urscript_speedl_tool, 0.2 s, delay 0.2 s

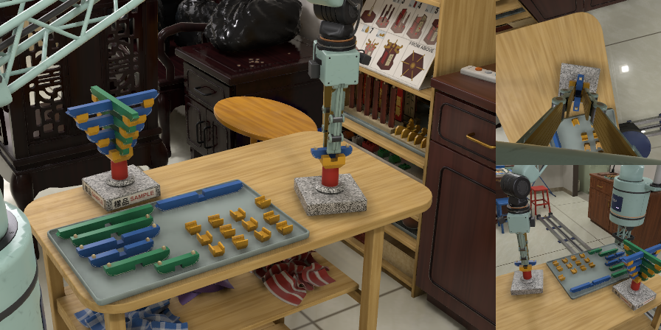R 200 760 1734, 0 100 0, 17 0 -99, 24. Base. Camera 923, 0 43 90, 100 1 0

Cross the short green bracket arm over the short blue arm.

speedl(in_tool([-0.135, 0.090, -0.055, 0.01, 0.01, -0.09]), a=5)
rq_move(215)
set_base([0.000, 0.000, 0.00])
